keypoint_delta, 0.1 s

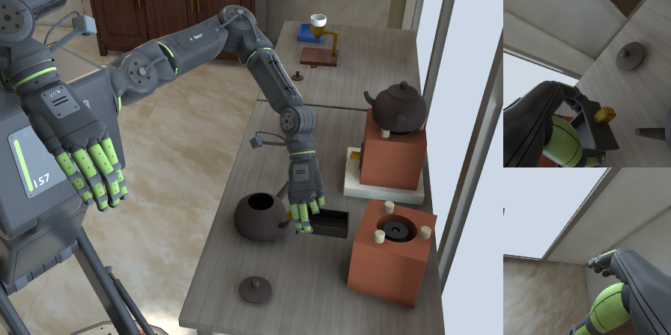R -223 481 598, 0 100 0, 75 0 -66, 96, tips 15 -12 123, 21 106 124, 4 106 125, -13 107 122, -28 104 102. L 122 869 926, 27 96 -5, 16 0 99, 55, tips 15 -11 124, 23 -81 125, 6 -81 125, -10 -42 56, -22 -42 51. Base. Camera 984, 0 62 79, 100 0 0

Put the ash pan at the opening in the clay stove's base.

R500500500499500500499500500 L495546501501501480496501511t504458488i499520497m499519494r500500500l500500500 B500500500
